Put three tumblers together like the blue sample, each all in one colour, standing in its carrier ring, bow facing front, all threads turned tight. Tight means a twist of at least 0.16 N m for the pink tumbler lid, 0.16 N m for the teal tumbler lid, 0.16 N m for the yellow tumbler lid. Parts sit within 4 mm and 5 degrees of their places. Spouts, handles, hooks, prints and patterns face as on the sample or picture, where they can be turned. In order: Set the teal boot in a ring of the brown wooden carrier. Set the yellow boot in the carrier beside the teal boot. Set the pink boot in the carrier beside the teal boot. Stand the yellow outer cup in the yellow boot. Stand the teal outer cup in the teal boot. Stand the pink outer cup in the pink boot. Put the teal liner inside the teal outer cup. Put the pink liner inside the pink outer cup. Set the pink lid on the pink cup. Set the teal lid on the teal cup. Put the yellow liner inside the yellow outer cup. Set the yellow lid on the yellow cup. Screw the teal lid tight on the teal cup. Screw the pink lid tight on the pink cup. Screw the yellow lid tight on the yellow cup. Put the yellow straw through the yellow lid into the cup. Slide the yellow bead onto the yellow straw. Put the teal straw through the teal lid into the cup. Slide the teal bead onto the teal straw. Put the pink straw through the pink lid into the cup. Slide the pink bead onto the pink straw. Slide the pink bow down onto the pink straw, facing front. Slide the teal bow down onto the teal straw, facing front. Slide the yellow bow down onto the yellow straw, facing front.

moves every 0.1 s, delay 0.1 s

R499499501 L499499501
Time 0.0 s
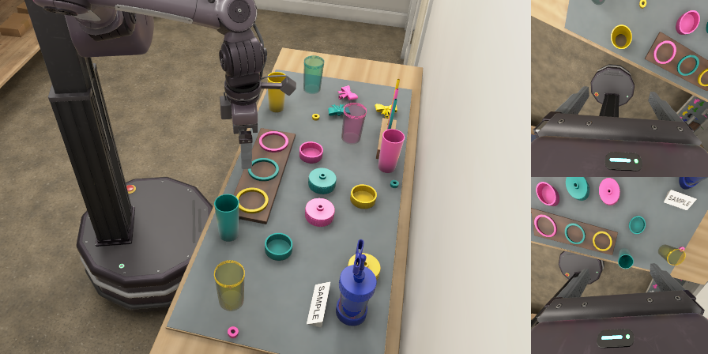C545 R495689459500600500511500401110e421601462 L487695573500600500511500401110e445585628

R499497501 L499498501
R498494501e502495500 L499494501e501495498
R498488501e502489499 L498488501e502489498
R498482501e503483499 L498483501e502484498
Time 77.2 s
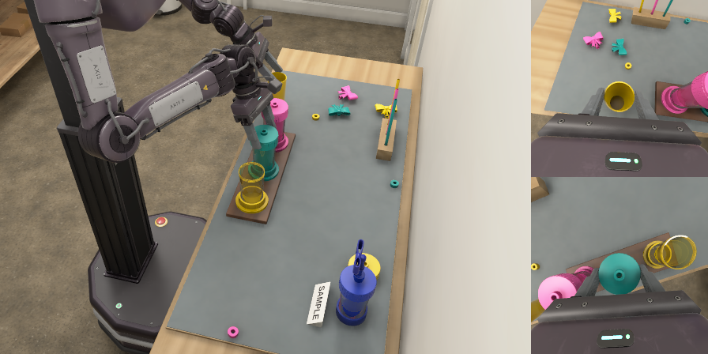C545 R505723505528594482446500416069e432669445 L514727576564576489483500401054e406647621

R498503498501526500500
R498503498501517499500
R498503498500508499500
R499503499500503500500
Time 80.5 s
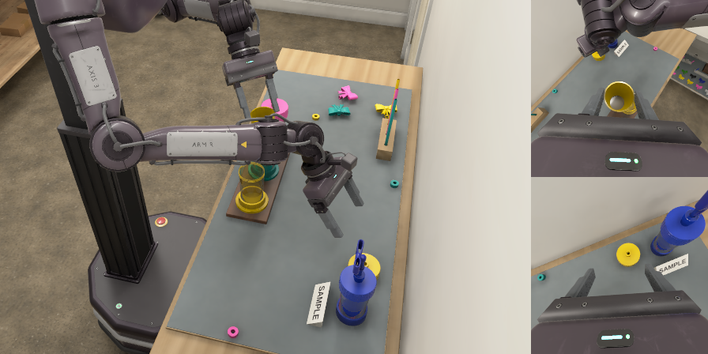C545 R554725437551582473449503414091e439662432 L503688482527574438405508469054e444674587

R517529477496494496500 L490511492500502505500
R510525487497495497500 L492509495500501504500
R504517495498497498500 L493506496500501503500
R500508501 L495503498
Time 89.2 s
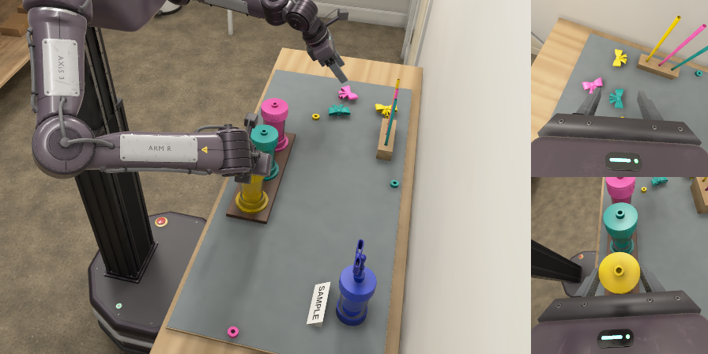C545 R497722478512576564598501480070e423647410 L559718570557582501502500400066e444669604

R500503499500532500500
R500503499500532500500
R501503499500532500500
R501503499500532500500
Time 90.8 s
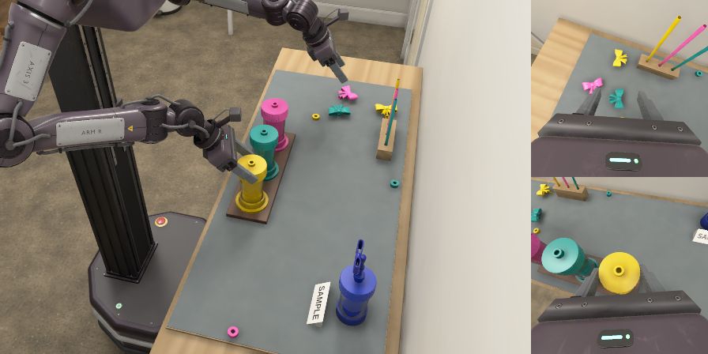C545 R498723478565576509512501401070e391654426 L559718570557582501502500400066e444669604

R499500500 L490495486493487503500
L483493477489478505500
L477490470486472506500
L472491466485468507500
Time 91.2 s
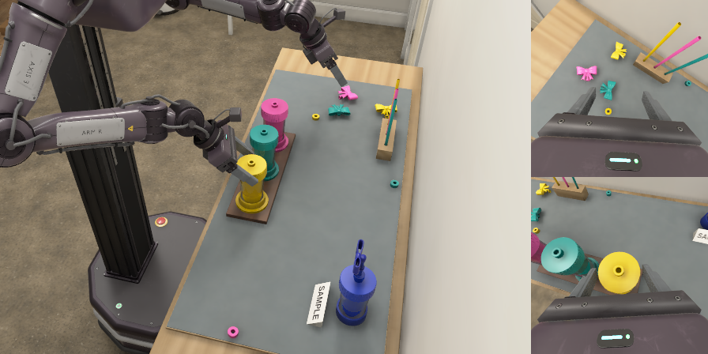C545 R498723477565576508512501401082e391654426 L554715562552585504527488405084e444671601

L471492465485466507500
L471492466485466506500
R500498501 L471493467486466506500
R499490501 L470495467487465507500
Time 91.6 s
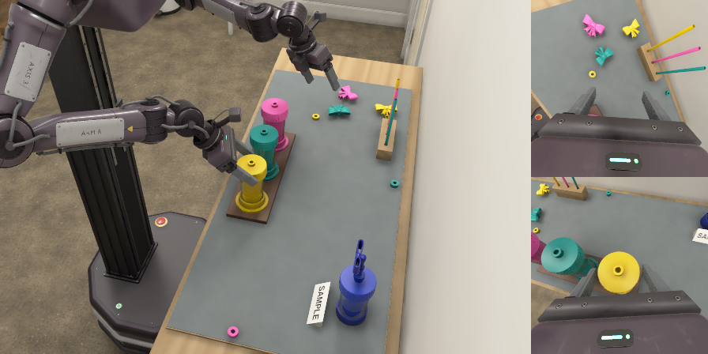C545 R498723477565576509512501401082e391654426 L542712546541591507571473435084e452671600

R498482501499500499500 L469497467487464507500
R492479505497496496500 L468498467487464507500
R485479512494491491500 L467499467488465507500e518500483
R480484523493488486500 L467500467489465507500e514501480
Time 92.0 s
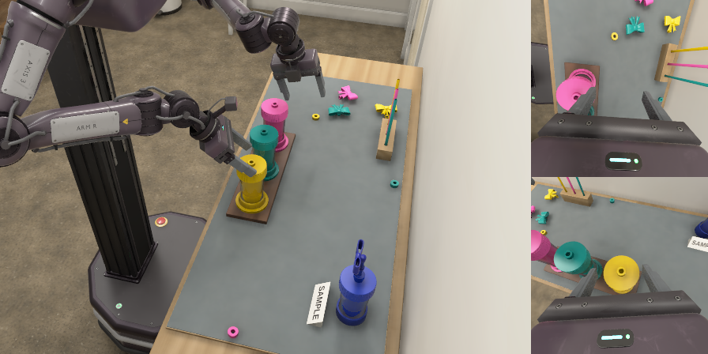C545 R496715479568573509517497401082e390652424 L529711531527596507596474488084e466668597

R480490534493488483500 L467502467490464508500e511501476
R485502541496492482500 L467504468491464508500e506502473
R492515543500496484496 L468506469493465508500e502503473
R500526539505501486500 L471507471494467509500
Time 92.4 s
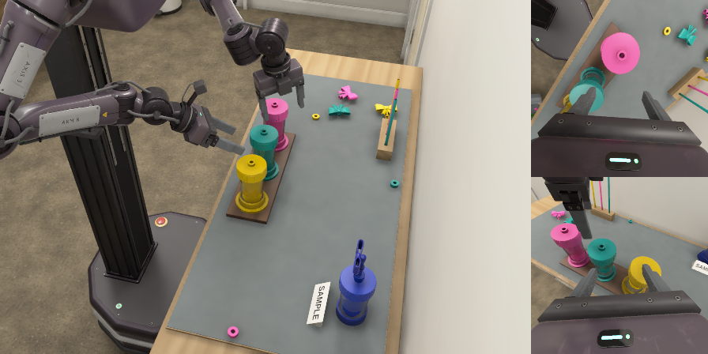C545 R489714493582555516528485405082e384652427 L515712516513599504590487542084e471669588

R506533531509504488500 L474507474495471508500
R510536519511507491500 L480506482497479506500
R511534508511509494500 L487504489498487504500e489504489
R509526501508508496500 L493502495499494502500e490503495
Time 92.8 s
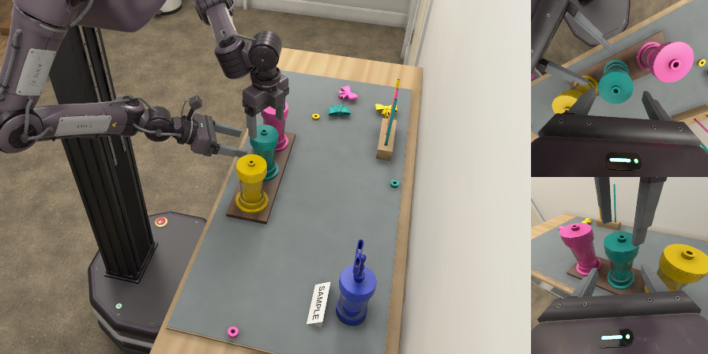C545 R492729505591539515519494402078e386662444 L505715506501600501567499574084e470670578

R506516498505505498500
R503508498502503499500
hold
hold
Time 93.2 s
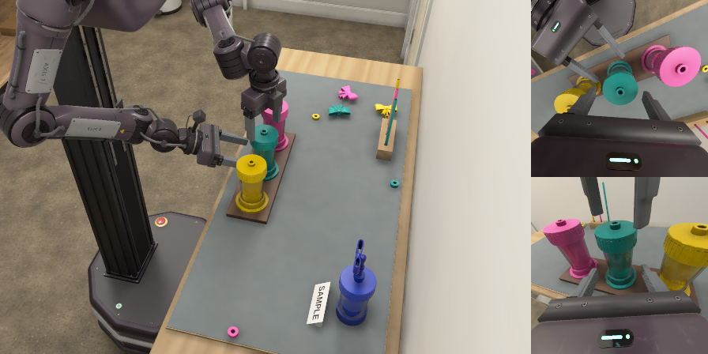C545 R495735504593535511511500401078e388666452 L504716505500600500565500576084e467671577

hold
hold
R507503501 L499509501
R516506502 L499518501
R520507503 L499522501
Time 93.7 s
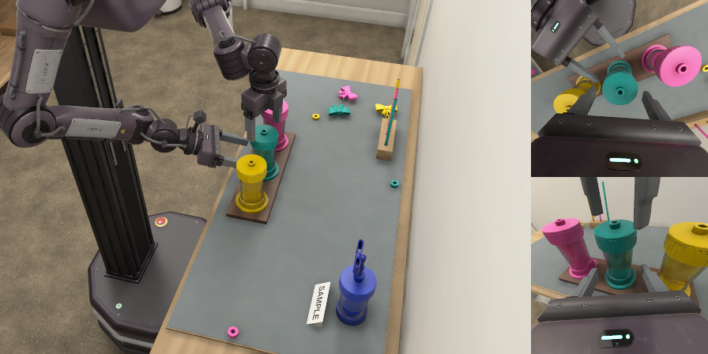C545 R496736504593536511511500401078e389666453 L504717505500600500565500576084e466671576

R520507503500500501469 L500522501500500500475
R516506502 L500519501
R512505501500500500500 L499514501
L499507501
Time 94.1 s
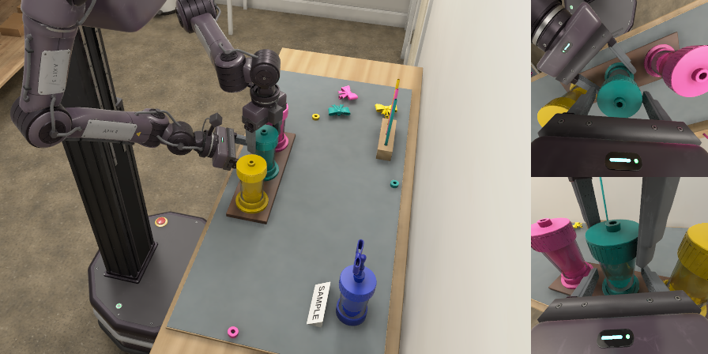C545 R504739505593536510511500401078e395669456 L504727505499600500565500576084e458673571

R501500501
hold
hold
hold
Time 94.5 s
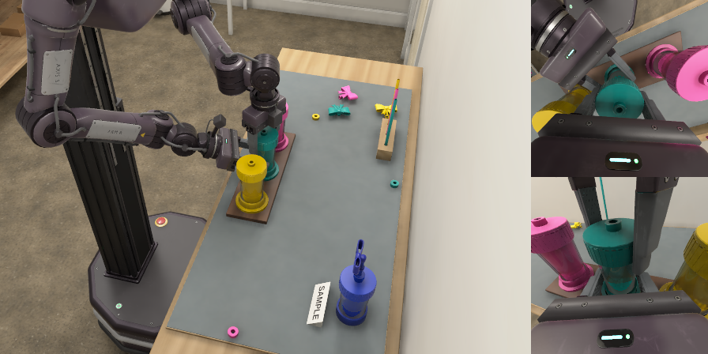C545 R506739506593536511511500401056e397670457 L504729505499600500565500576070e455673570

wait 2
L499499501500511499500
L499500501500524499500
L500500501500538499500
L500500501500548500500
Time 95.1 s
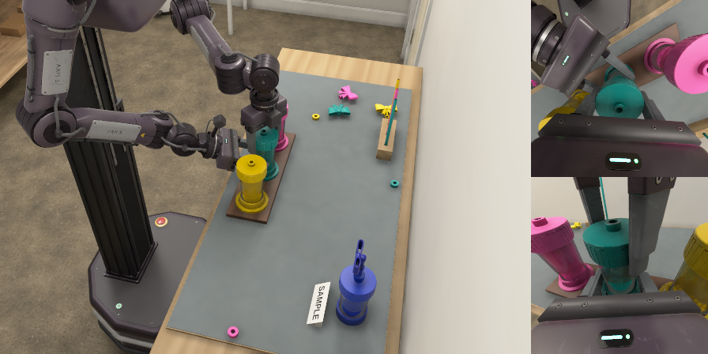C545 R506739505593535511511500401056e397670457 L504729505500600500577500563070e454673571

L500500501500552500500
L500500501500553499500
L499500501499554499500
L500500501499554500500
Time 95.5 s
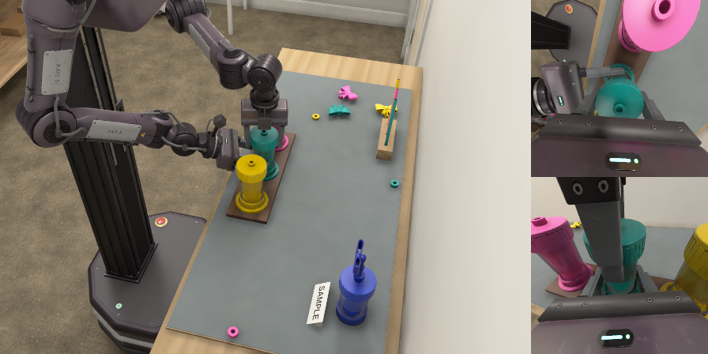C545 R506739505593536510511500401056e397670457 L504729505500600500600500492070e451674574

L500500501500553500500
L499500501500553500500
L499500501499553500500
L499500501499553500500
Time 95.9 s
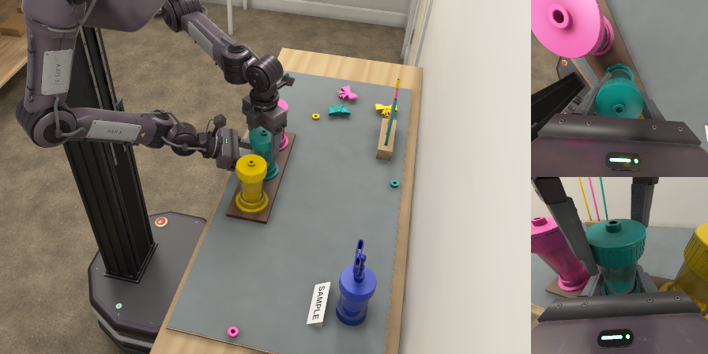C545 R506739505593536510511500401056e397670457 L504729505500600500562500422070e449674575

L499501501500553500500
L499501501500553500500
L499501501500553500500
L499501501500553500500
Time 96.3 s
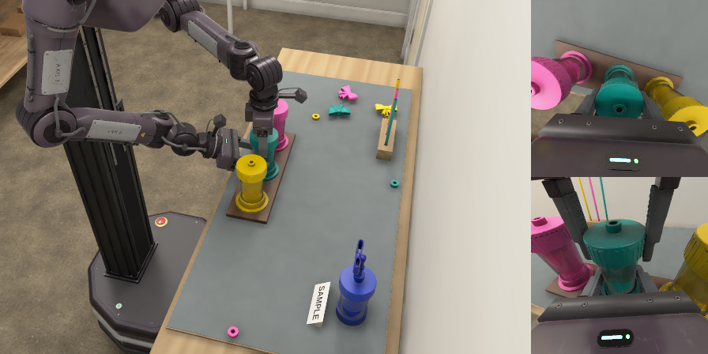C545 R506739506593536510511500401056e397670457 L504729505500600500485500401070e447674576

L499501501500553501500
L499501501500553501500
L499501501500553500500
L499501501500553500500
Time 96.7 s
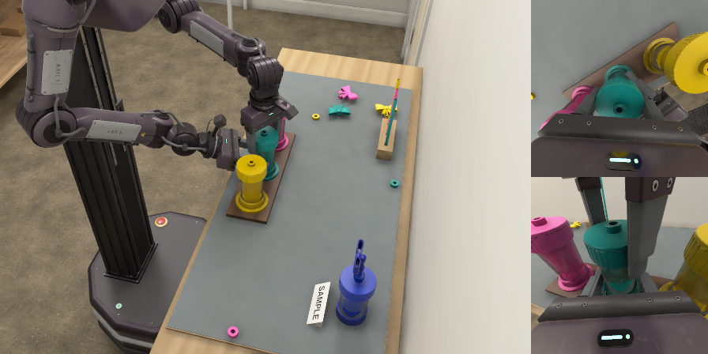C545 R506739505593536510511500401056e397670457 L504729505500600500418500443070e447674574

L499501501501553500500
L499501501501553500500
L499501501501553500500
L499501501501553500500
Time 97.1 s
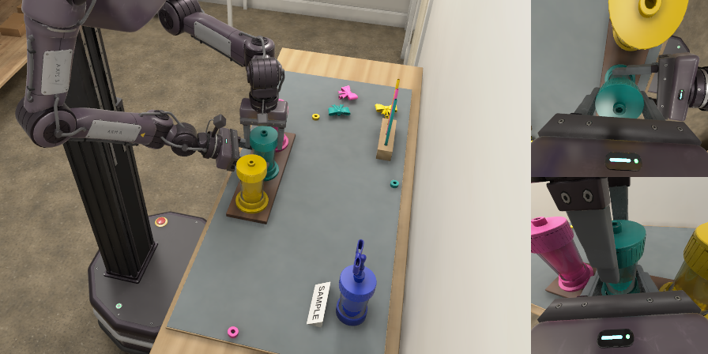C545 R506739505593536511511500401056e397670457 L504729505500600500402501521070e448674571

L499501501501553500500
L499501501501553500500
L499501502500553500500
L499501502500553500500e505499497
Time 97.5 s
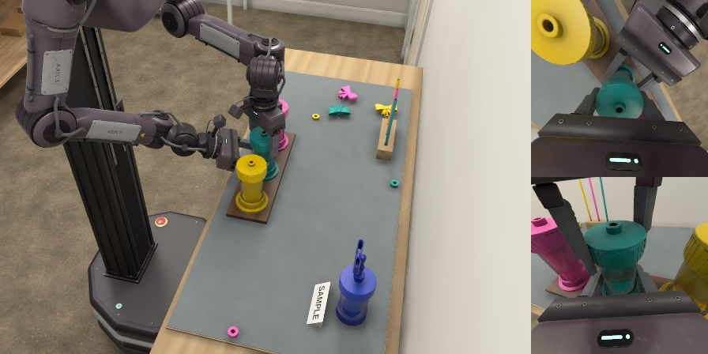C545 R506739505593536511511500401056e396670457 L504730505500600500448500585070e451673567

L500501501501553500500e502500500
L500501501501553499500e501500503
L500501501500553499500e502500502
L500501501500553500500e502500502
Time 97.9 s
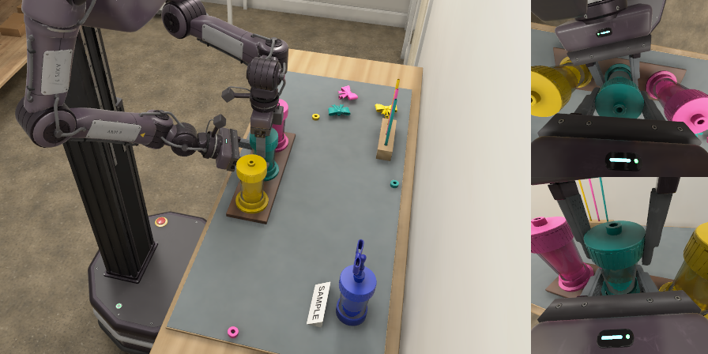C545 R506739505593536511511500401056e397670457 L504730505500600500526500596070e451673566

L500501501500553500500e503500502
L500501501500552499500e504500502
L500501501500543499500
L499501502500533500500e503500500
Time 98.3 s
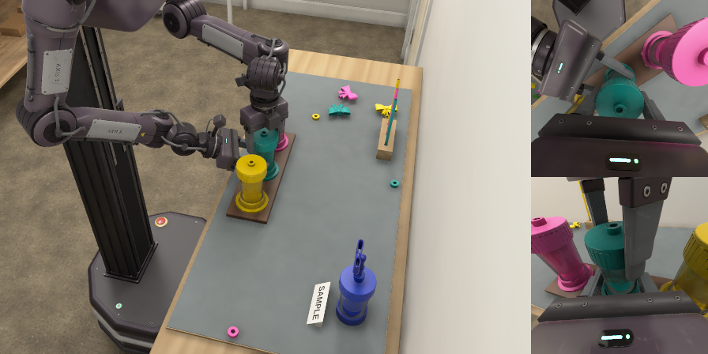C545 R506739505593536509510500400056e396670458 L504730505500600500586500550071e452673566

L499501502500520500500
R500499500
hold
hold
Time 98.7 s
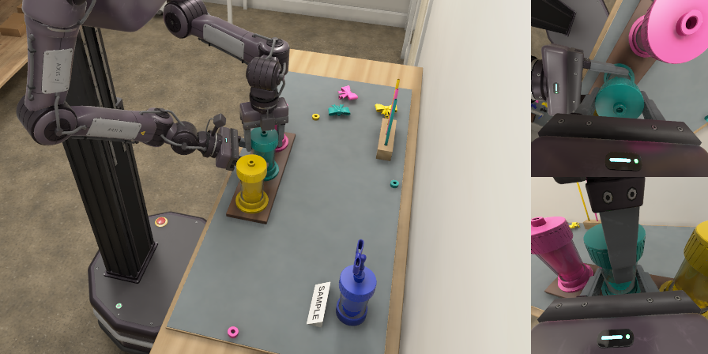C545 R506740506593536508509500400057e396670459 L504730505500600500597500524070e452673566

R500499500500497500519 L499500501500503500513
hold
hold
hold
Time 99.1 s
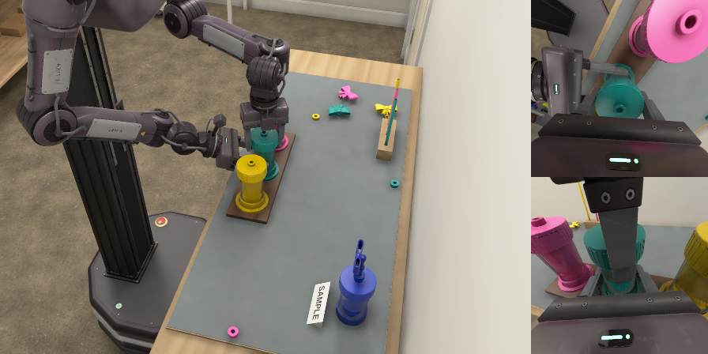C545 R506740506593536509510500400057e396670458 L504730505500600499597500524070e452673566

hold
hold
R499499501
L499499501500499500500
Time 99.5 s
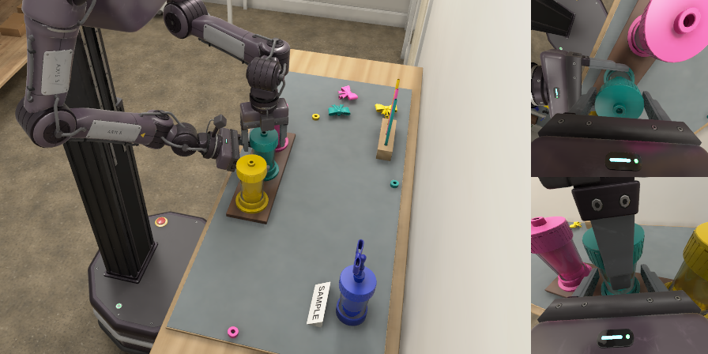C545 R506740505593536511511500401076e396670457 L504730505500600500598500522083e452673566

L499499501500491500500
L499499500500481500503
L499499500500468500500
L500499501500458500500
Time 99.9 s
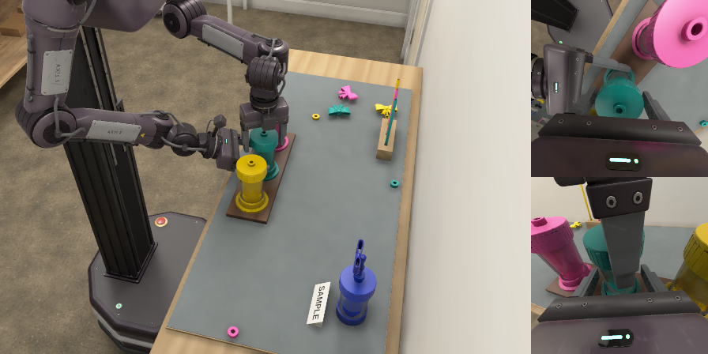C545 R506739505593536511512500401076e396670457 L504730505500600500594500535083e451673567

L500499501500453499500
L499500501500451499500
L499500501500451500500
L499500500500451500500
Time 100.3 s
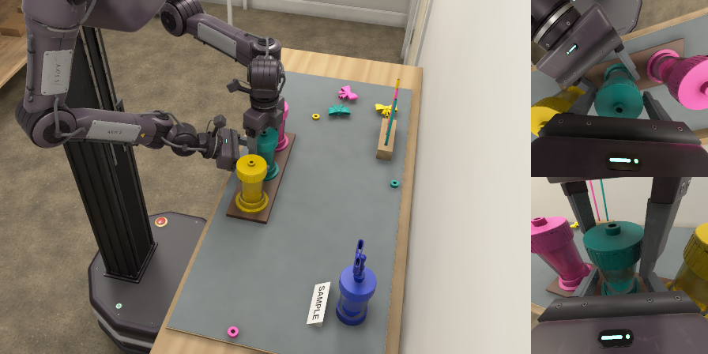C545 R506739505593536511512500401076e396670457 L504730506500600500549500587086e449674570

L499499500500451500500
L499499501500452500500
L499500501500452499500
L500500500500451499500
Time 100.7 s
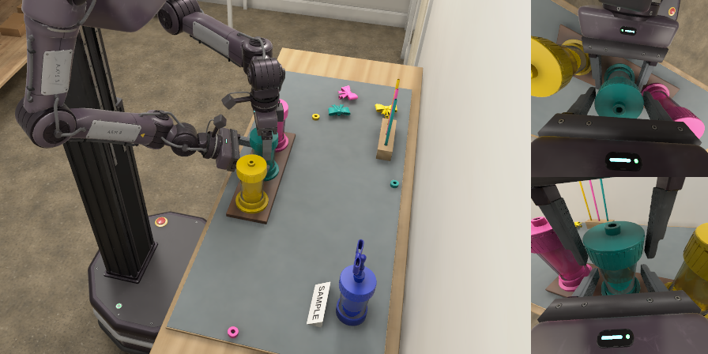C545 R506739505593536511512500401076e396670457 L504730505500600500476500597086e447674573

L499499501500451500500
L499499501500451500500
L499500500500451500500
L499500500500451500500
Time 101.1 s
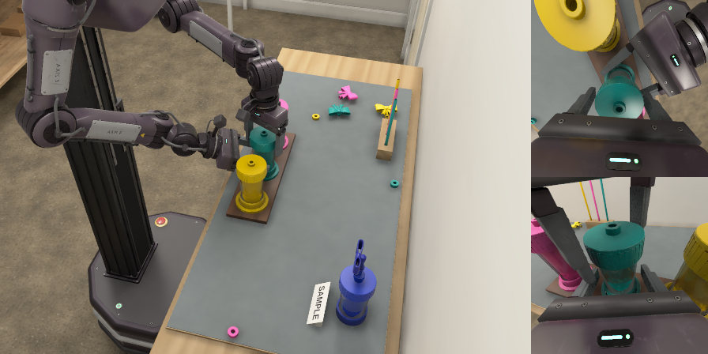C545 R506739505593536511512500401076e396670457 L504730506500600500416500555086e447674575

L499499501500451500500
L499499501500451500500
L500499501500451500500
R498499500 L500500501500451499500
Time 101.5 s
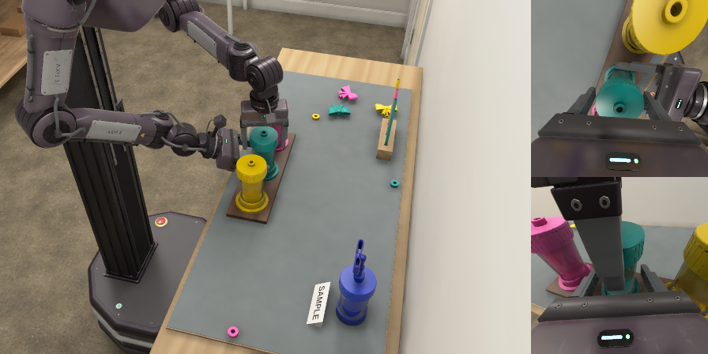C545 R506739505593536511512500401076e396670457 L504730505500600500402500482086e447674575

R489498500 L499500500500452499500
R479498500 L499499500500451500500
R469497501502500499500 L499499500500451500500
R464497504504500498500e482492493 L499500500500451500500
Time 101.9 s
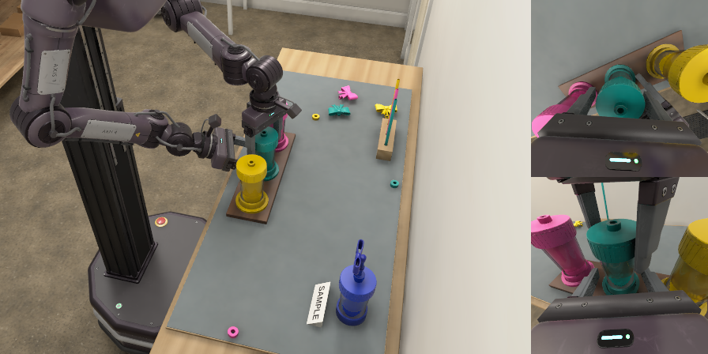C545 R502739505593536511512500401076e393669456 L504730505500600500441500420086e449674575

R469497517508500497500 L499499501500451500500
R480497531512500497500 L499497501500451500500e510498491
R497495541509501498500 L500493501500452500500
R512492546502500500503 L501488501500452500500
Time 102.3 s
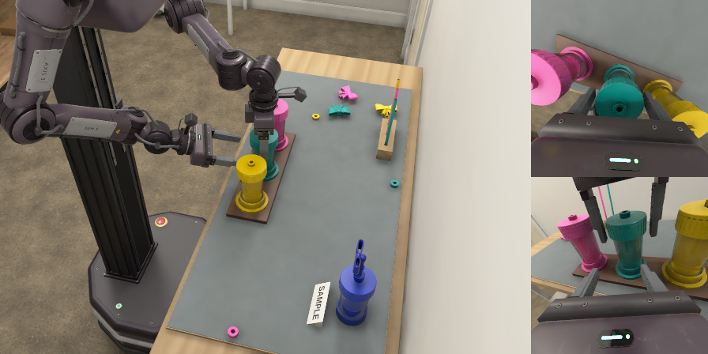C545 R489738512594532515512512401076e387666457 L504730505500600500512500401086e452674573

R523492541494500501500 L500484502500451500500
R527495531490500502500 L499480501500451500500e524497508
R522497520491500503500 L499477502499453502500e519497510
R515499511493500502500 L500476505499454505500e513497510
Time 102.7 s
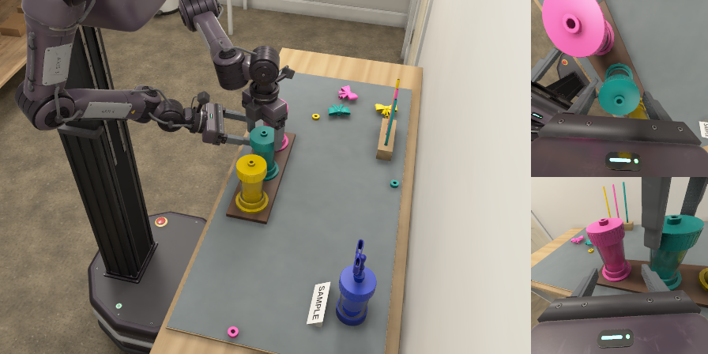C545 R497735529593533513511507401079e394670471 L504723505500600500576500435086e461672574

R506500505496500501500 L501479511499454507500e505499510
L502484518499454507500e494502513
L503491525501454506500e488503516
L504497530503453504500e487502518
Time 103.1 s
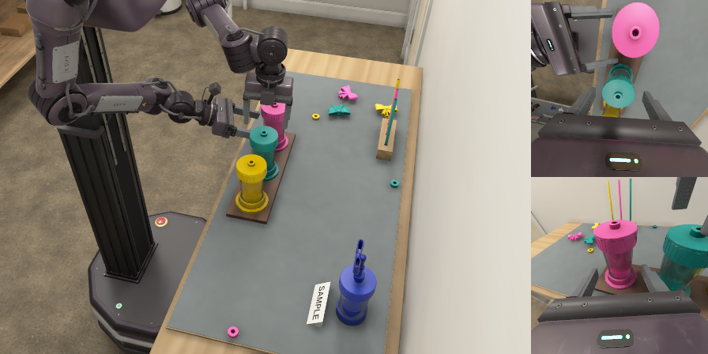C545 R501735532593536510511500401079e397671475 L505714510493600496600507500086e463672579

L506501533505453501500e492500522
L507503534505455499500e500497524
L508504531505459497500e499497522
L508504526505464495500e499497518
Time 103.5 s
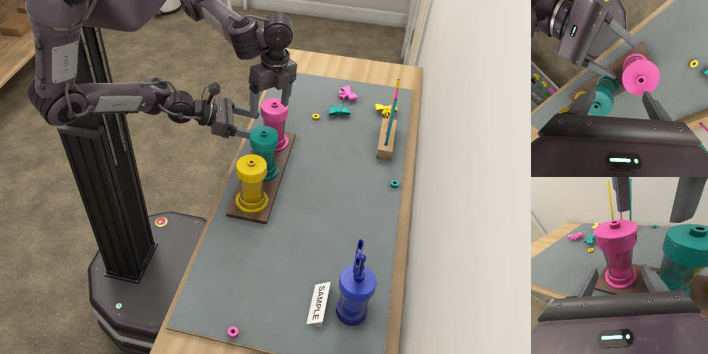C545 R501735532593536510511500401079e397671475 L508714525493600496575508565086e460672589

L505503518504473496500
L503502510502483497500
L502500504501492498500
L500500501501498499500
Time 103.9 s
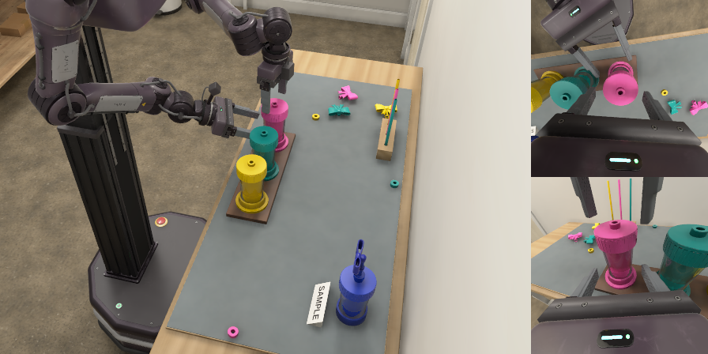C545 R501735532593536510511500401079e397671475 L511716533499600499542501591086e460671595

hold
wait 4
R499499499
hold
hold
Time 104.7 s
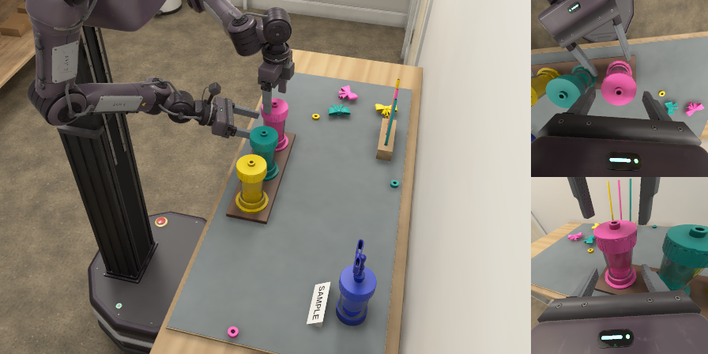C545 R501735532593536510511500401079e397671475 L511716534500600500540500591086e460670596

hold
R507503500 L499508499
R516506501 L499518499
R520507502 L499522499
R520507502500499500468 L499522500500500500474
